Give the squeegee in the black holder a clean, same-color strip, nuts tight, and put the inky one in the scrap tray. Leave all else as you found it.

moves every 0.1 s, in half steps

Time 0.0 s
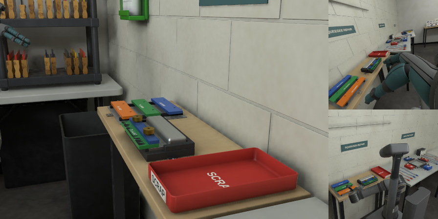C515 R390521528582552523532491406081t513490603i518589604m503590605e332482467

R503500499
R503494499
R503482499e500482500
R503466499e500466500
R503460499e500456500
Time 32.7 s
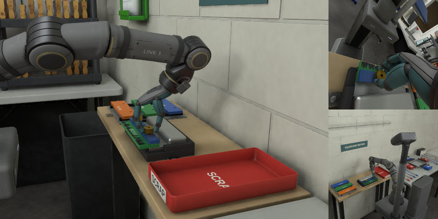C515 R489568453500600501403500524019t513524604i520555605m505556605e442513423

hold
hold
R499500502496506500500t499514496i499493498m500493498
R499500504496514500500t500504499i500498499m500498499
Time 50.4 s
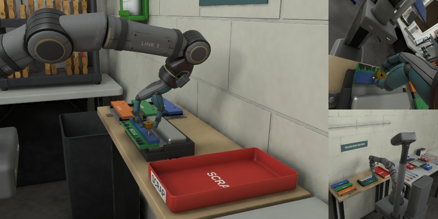C515 R489564453500600500404500526020t512524604i520556605m505556605e441510426

R521478506500564500500
R536480512500588500500
R555488518500608500500
R571496522500620500500
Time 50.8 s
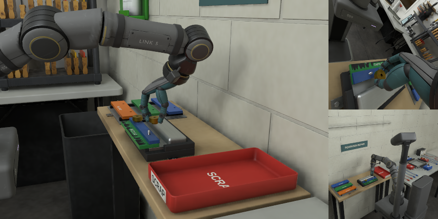C515 R494562455500600500423500564020t512524604i520556605m505556605e440508423

R580500526500628500500
R584502527502630501500
R584504527503632499500
R584504527501632498500
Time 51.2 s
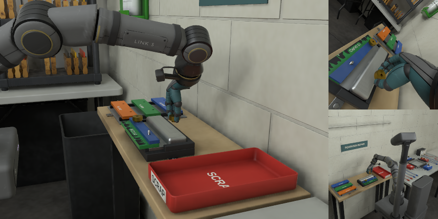C515 R507562459499600499484501599020t512524604i519556605m505556605e438505420

R582506527501632498500
R576508524501630498500
R567516521501624498500
R556526516501606496500
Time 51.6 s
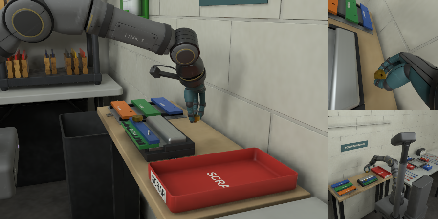C515 R519564463498600499554501584020t512524604i519556605m505556605e434498423

R544546513501572496500
R534562512
R521568506
R512562503
